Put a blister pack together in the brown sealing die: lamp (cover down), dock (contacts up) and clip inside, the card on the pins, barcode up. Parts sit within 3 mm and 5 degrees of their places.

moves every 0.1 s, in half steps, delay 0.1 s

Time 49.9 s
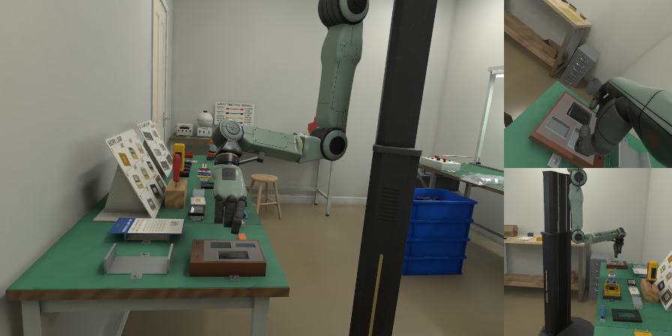C511 R494581456499600499513499401024t522526629i522587630m508552589r486548579e564529520

R496512599500494500500
R496512599501494498500
R496514599501494498500
R495512600501494498500
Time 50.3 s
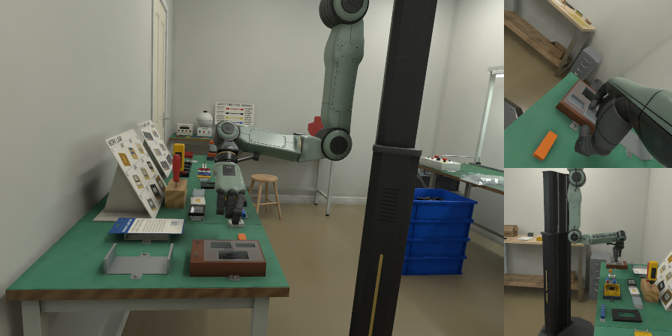C511 R493583478500600497517497402024t522526629i522587630m508552589r486548579e567529520

R493512599503494499500
R493512599503492499500
R495512598501492498500
R495514593502494497500
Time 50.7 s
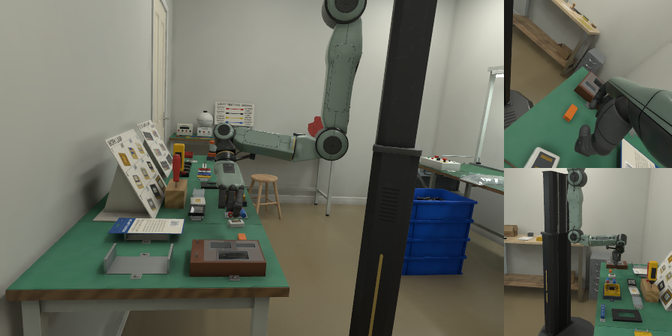C511 R492586499500600496522496403024t522526629i522587630m508552589r486548579e565529520

R495524576504496498500
R495530554503496499500
R499528533
R499518516
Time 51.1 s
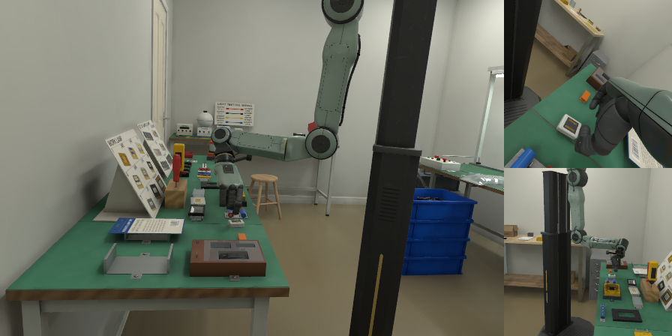C511 R491590515501600495525495403024t522526629i522587630m508552589r486548579e559529522

R500508507
hold
R500500500
hold
